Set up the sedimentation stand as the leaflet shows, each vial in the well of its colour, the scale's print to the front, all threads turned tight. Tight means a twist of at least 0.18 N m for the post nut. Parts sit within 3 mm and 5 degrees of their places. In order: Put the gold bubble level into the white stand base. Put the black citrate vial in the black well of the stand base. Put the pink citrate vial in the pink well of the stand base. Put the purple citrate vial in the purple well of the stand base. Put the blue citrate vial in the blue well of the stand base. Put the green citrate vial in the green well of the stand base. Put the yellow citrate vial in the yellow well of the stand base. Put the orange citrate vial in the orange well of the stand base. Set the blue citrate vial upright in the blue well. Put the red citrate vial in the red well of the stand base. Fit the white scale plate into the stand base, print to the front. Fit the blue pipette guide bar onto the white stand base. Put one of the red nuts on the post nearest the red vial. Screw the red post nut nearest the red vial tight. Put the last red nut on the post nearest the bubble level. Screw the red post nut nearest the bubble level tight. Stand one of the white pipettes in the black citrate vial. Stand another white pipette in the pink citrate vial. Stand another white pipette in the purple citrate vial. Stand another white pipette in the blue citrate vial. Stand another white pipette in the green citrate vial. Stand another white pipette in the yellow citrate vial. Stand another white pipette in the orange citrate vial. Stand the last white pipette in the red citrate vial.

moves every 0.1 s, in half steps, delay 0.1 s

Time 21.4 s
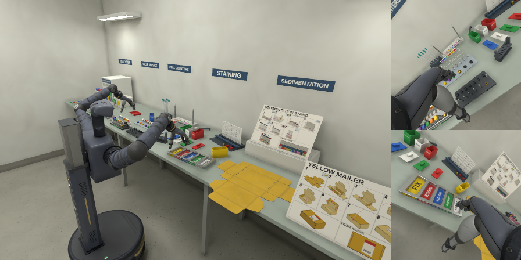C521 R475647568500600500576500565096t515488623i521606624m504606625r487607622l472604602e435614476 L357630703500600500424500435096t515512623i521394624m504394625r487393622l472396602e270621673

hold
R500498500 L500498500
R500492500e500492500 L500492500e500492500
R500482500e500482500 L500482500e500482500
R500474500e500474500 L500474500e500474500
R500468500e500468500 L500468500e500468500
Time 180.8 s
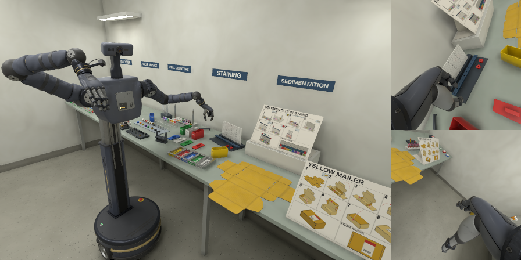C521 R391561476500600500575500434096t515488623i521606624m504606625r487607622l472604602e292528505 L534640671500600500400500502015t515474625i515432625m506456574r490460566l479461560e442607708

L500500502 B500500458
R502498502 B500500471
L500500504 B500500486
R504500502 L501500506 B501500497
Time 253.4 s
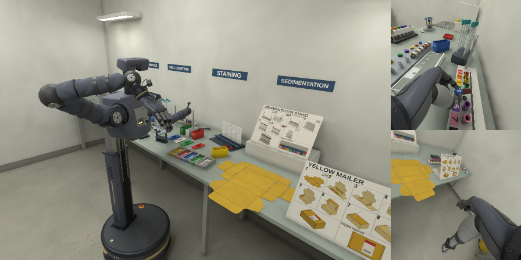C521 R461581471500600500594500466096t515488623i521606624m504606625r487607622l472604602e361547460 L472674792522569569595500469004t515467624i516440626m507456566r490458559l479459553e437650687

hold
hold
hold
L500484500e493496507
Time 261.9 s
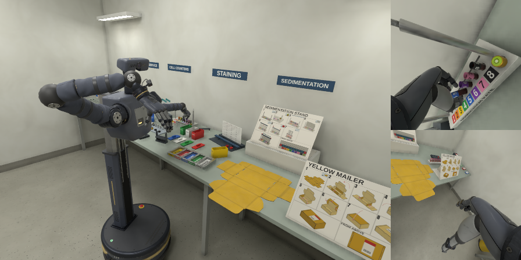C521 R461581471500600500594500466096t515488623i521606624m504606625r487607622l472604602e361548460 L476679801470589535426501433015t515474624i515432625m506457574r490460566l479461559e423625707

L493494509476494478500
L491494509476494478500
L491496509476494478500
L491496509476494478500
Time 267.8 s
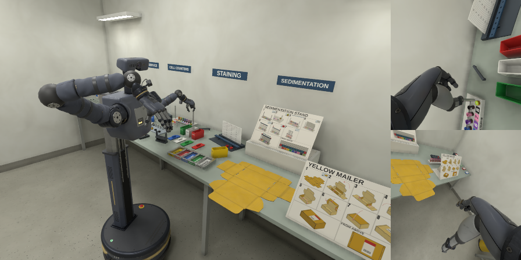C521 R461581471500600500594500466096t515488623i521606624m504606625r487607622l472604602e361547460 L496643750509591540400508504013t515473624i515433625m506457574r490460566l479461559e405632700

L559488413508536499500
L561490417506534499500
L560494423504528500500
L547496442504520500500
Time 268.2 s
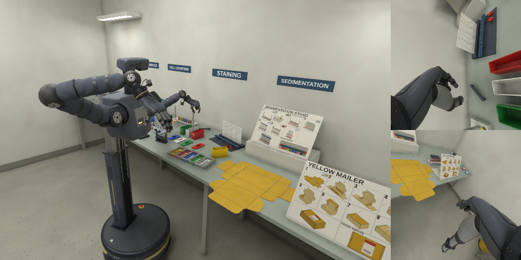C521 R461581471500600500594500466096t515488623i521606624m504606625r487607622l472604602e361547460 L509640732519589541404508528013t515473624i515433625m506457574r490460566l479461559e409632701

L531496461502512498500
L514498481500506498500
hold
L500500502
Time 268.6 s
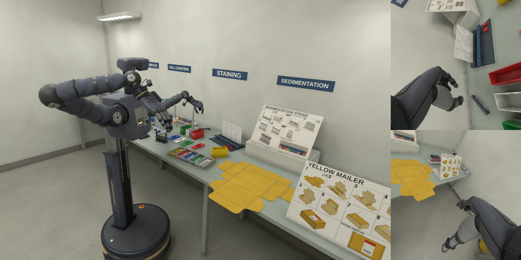C521 R461581471500600500594500466096t515488623i521606624m504606625r487607622l472604602e361547460 L513640727522589541406508534013t515473624i515433625m506457574r490460566l479461559e411631702

L500500502
hold
hold
R500496500 L500496500e496492502
R500484500e500484500 L500484500e498478502
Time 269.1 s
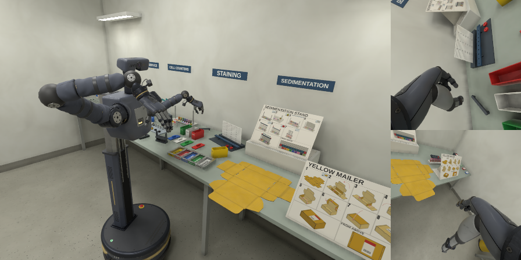C521 R461581471500600500594500466096t515488623i521606624m504606625r487607622l472604602e361547460 L513640727522589541406508534013t515473624i515433625m506457574r490460566l479461559e411631702

R500466500e500468500 L500466500e498464502
R500454500e500458502 L500454500e502456502
R498448500e500454502 L498448500e502456502
R498450500e500454502 L498450500e502456502
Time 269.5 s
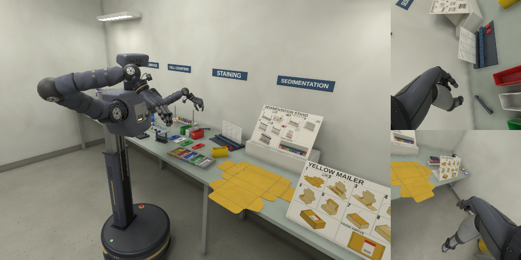C521 R461571471500600500594500466096t515488623i521606624m504606625r487607622l472604602e361539461 L513630727522589541406508534013t515473624i515433625m506457574r490460566l479461559e412622703

R500456500e500458500 L500456500e500458500
R500462500e500460500 L500462500e500460500
R500464500e500462498 L500464500e500460500
R500472500e500464496 L500472500e496464496
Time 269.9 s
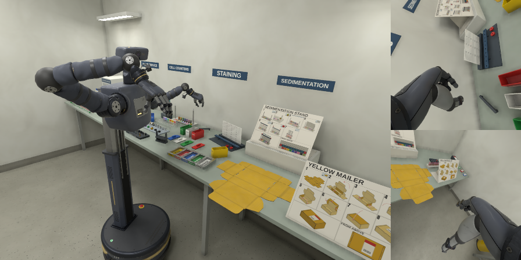C521 R461562471500600500594500466096t515488623i521606624m504606625r487607622l472604602e361530461 L514621727522589541406508534013t515473624i515433625m506457574r490460566l479461559e412613703

Re500480496
hold
hold
hold
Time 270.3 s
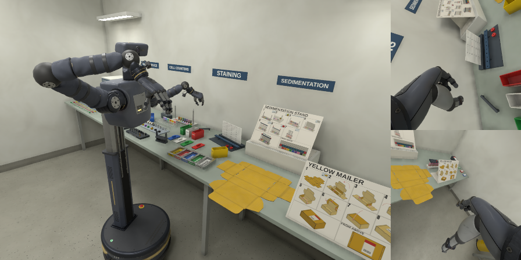C521 R461561471500600500594500466096t515488623i521606624m504606625r487607622l472604602e361528460 L513620727522589540406508534013t515473624i515433625m506457574r490460566l479461559e411611702

hold
B500500499
B500500492
B500500479
R498500498 L502498498 B500500463
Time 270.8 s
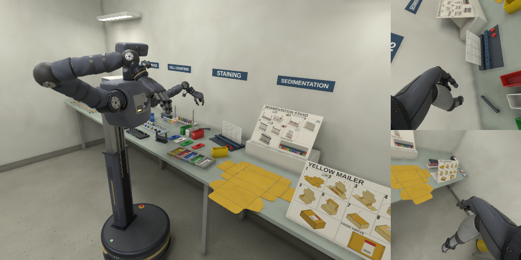C521 R460561470500600500593500464096t515488623i521606624m504606625r487607622l472604602e358527461 L515620725523589540407508535013t515473624i515433625m506457574r490460566l479461559e414611702

R498500496 L502498496 B500500450
R498500496 B500500439
B500500432
L500500498 B500500428
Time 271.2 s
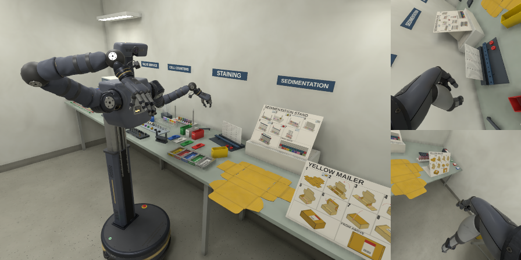C521 R441561460500600500587500450096t515488623i521606624m504606625r487607622l472604602e337528468 L536620703529589536413508549013t515473624i515433625m506457574r490460566l479461559e434611696

R498500500 B500500427
B500500430
B500500436
B500500446
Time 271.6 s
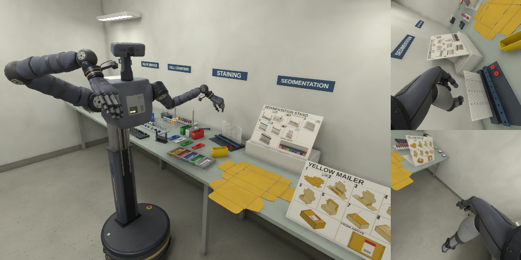C521 R413561452500600500574500433096t515488623i521606624m504606625r487607622l472604602e314528482 L558620669536589529426508567013t515473624i515433625m506457574r490460566l479461559e456611684

L500500502 B500500458
R502498502 B500500472
L500500504 B500500487
R504498502 L501500506 B502500498
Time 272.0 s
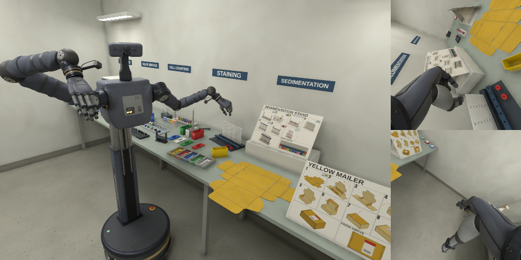C521 R397561450500600500566500425096t515488623i521606624m504606625r487607622l472604602e304528489 L566620650539589525434508575013t515473624i515433625m506457574r490460566l479461559e465611677

B507500502
B514500502
B520500501
B526500501
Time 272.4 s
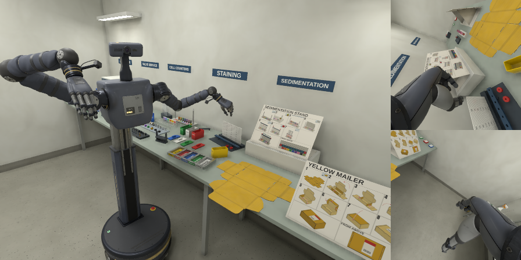C521 R400560448500600500566500425096t515488623i521606624m504606625r487607622l472604602e309527485 L569620648539589525434508574013t515473624i515433625m506457574r490460566l479461559e468611674

B531500501
R502502498 B537500502
L500500498 B542500502
B547500503
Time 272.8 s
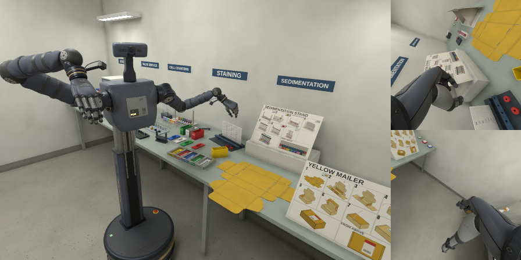C521 R410561437500600500567500425096t515488623i521606624m504606625r487607622l472604602e319528473 L578620638539589525434508574013t515473624i515433625m506457574r490460566l479461559e478611663

B551500503
B556500503
B560500503
R502500498 B564500503
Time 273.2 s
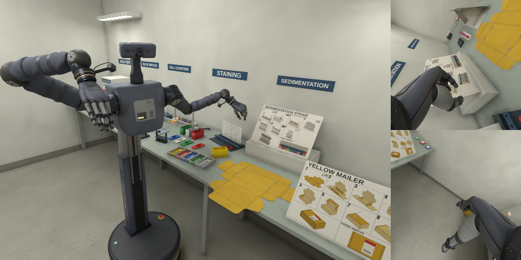C521 R427561420500600500567500426096t515488623i521606624m504606625r487607622l472604602e336528455 L593620622539589525433508574013t515473624i515433625m506457574r490460566l479461559e493611646

B566500503
B569500504
B571500504
B573500504
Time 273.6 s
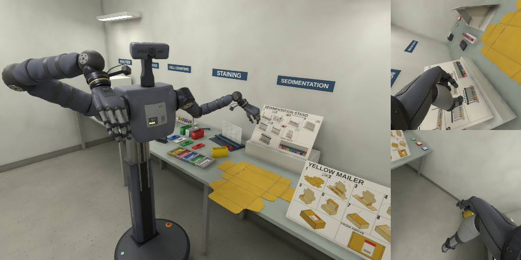C521 R448561399500600500568500427096t515488623i521606624m504606625r487607622l472604602e357527432 L612620602538589526432508573013t515473624i515433625m506457574r490460566l479461559e512611624

B574500504
B575501504
B574501504
B574500502
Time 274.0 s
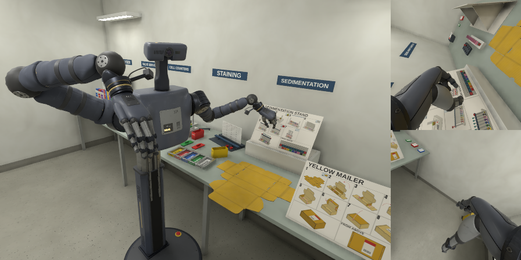C521 R472561375500600500569500427096t515488623i521606624m504606625r487607622l472604602e380527408 L632620581538589526431508572013t515473624i515433625m506457574r490460566l479461559e533611602

B573500501
B572500503
B570500504
B567500503
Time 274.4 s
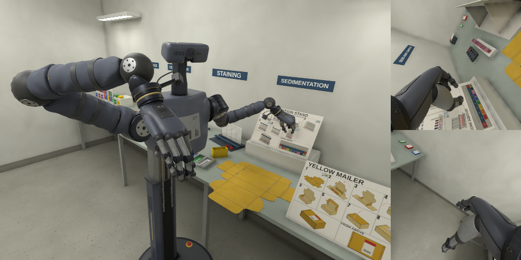C521 R494561353500600500569500428096t515488623i521606624m504606625r487607622l472604602e402527385 L654620560538589527431508572013t515473624i515433625m506457574r490460566l479461559e554611580

B564500504
B561501504
B557501503
B553500501
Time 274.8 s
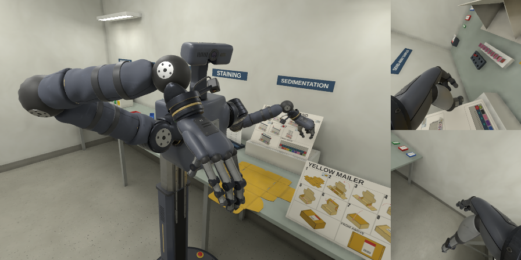C521 R515561333500600500570500429096t515488623i521606624m504606625r487607622l472604602e422527365 L672620542537589527430508571013t515473624i515433625m506457574r490460566l479461559e571611562

B549500500
B544500502
B538500502
B533500501
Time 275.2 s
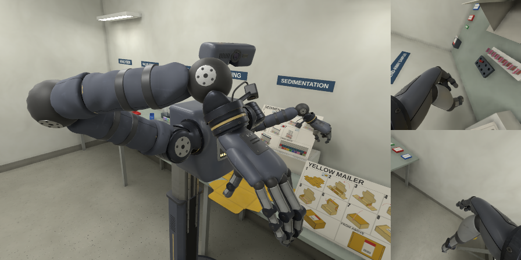C521 R530561318500600500570500429096t515488623i521606624m504606625r487607622l472604602e436527351 L686620528537589527430508571013t515473624i515433625m506457574r490460566l479461559e584611548

B527500501
B522500502
B516500501
B509500501
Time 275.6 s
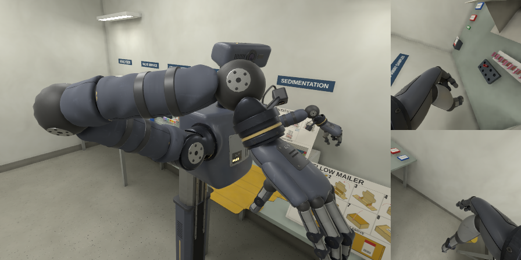C521 R538561311500600500571500429096t515488623i521606624m504606625r487607622l472604602e443527343 L694620521537589527429508570013t515473624i515433625m506457574r490460566l479461559e591611542

hold
hold
hold
hold
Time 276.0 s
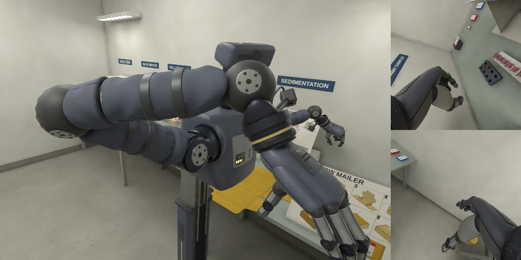C521 R539561310500600500571500429096t515488623i521606624m504606625r487607622l472604602e444527343 L694620521537589527429508570013t515473624i515433625m506457574r490460566l479461559e591611541

hold
hold
hold
hold
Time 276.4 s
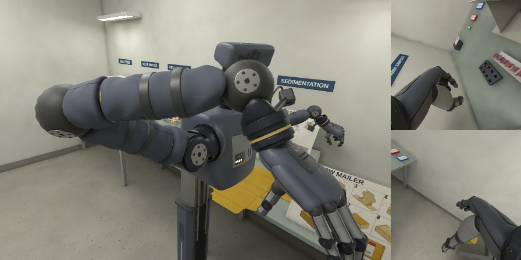C521 R539561310500600500571500429096t515488623i521606624m504606625r487607622l472604602e444527343 L694620520537589527429508570013t515473624i515433625m506457574r490460566l479461559e591611541

hold
hold
L511506489500502500500t500501500i500499500
L524516478502504500500
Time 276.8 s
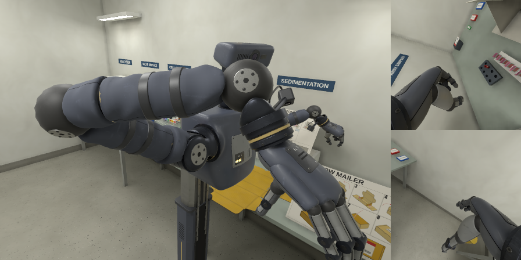C521 R539561310500600500571500429096t515488623i521606624m504606625r487607622l472604602e444527343 L694620520537589527429508570013t515473624i515433625m506457574r490460566l479461559e592611541

L539534467504512498500
L552552455504520498500
L556568451506528497500
L554578451506532496500
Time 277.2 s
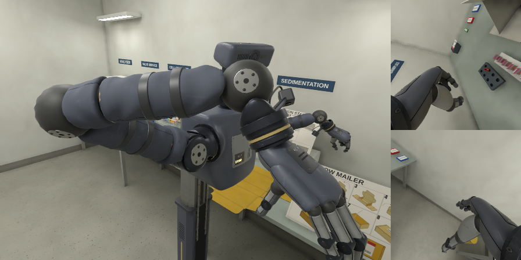C521 R539561310500600500571500429096t515488623i521606624m504606625r487607622l472604602e444527343 L704628512541588525438507578014t515474624i515433625m506457574r490460566l479461559e599610539

L548588456508534495500
L540592456508536495500
L532594457507536493500
L528596455505534494500
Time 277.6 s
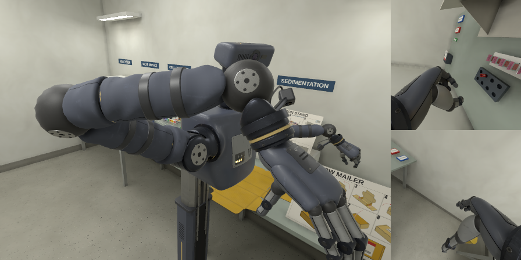C521 R539561310500600500571500429096t515488623i521606624m504606625r487607622l472604602e444527343 L714647502549585519459503591014t515474624i515433625m506457574r490460566l479461559e608611535

L526592450506532496500
L524586448506526497500
L520568456502516498500
L515550469
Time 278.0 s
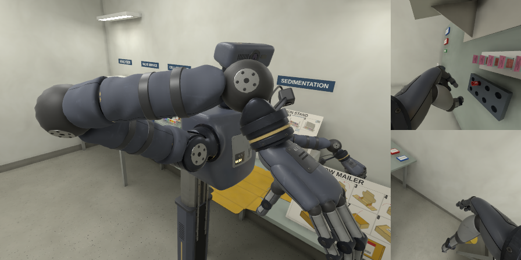C521 R539561310500600500571500429096t515488623i521606624m504606625r487607622l472604602e444527343 L720667492554583512479500598014t515474624i515433625m506457574r490460566l479461559e616617526

L507526483500502500500
L500510496
hold
hold
